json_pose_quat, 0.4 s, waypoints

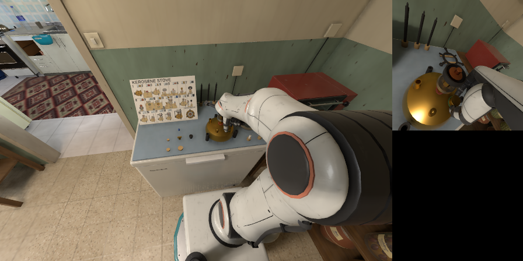R 510 -125 115, 0 0 -100, 66 -75 0, 14, tips 20 40 176, 22 89 178, 9 62 102, -14 57 91, -30 56 82. Base. Head -8 50. Camera 17 145 708, 64 -9 -77, -14 -99 0
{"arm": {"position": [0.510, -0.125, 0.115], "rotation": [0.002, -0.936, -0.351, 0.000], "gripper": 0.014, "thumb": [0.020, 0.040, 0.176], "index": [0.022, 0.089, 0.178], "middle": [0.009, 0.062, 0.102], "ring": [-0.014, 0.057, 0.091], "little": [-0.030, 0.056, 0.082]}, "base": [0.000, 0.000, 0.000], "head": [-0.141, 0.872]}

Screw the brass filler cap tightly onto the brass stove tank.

{"arm": {"position": [0.509, -0.126, 0.111], "rotation": [-0.001, -0.967, -0.256, 0.004], "gripper": 0.001, "thumb": [0.024, 0.071, 0.166], "index": [0.027, 0.059, 0.167], "middle": [0.009, 0.062, 0.096], "ring": [-0.014, 0.058, 0.085], "little": [-0.029, 0.057, 0.077]}}
